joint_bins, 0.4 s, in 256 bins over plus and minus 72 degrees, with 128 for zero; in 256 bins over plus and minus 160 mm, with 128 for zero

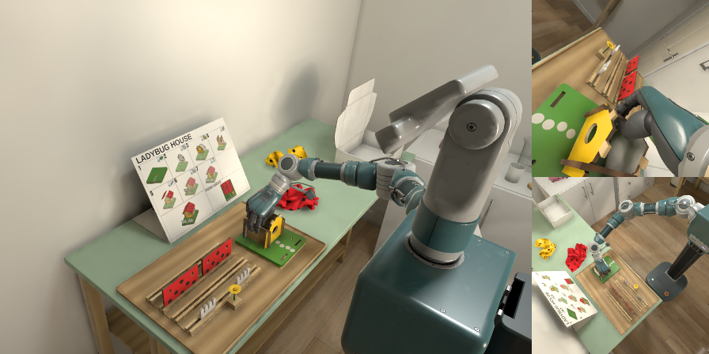R joints 58 55 -71 64 121 -64 -101, 578 -296 82, 20 7 -98, 3 100 8, 0, tips 15 40 123, 24 53 125, 8 55 125, -10 43 56, -22 42 51. Torso joints 790. Base. Camera -3 489 903, 49 -68 -54, -78 -62 7

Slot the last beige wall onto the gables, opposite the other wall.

127 127 128 126 128 128 127 0 128 128 128 128 128 128 128 128 128 128 128 128 128 128 128 128 128 128 128
